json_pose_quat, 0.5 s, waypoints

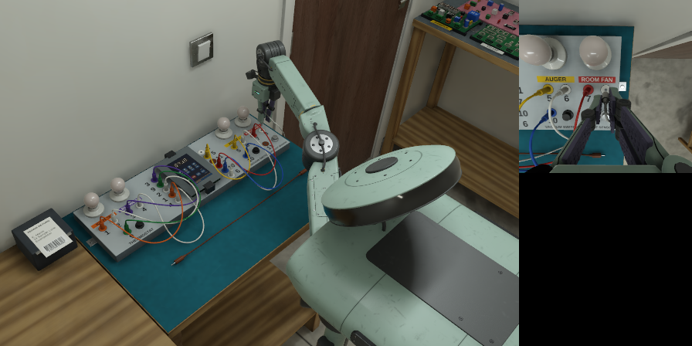R 806 -383 954, 6 0 -100, 1 -100 0, 11. Base. Camera -166 676 2112, 48 -52 -70, -70 -71 5
{"arm": {"position": [0.806, -0.383, 0.954], "rotation": [0.001, 1.000, 0.004, 0.029], "gripper": 0.011}, "base": [0.000, 0.000, 0.000]}

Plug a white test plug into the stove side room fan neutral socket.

{"arm": {"position": [0.806, -0.383, 0.945], "rotation": [0.000, 1.000, 0.004, 0.016], "gripper": 0.002}}
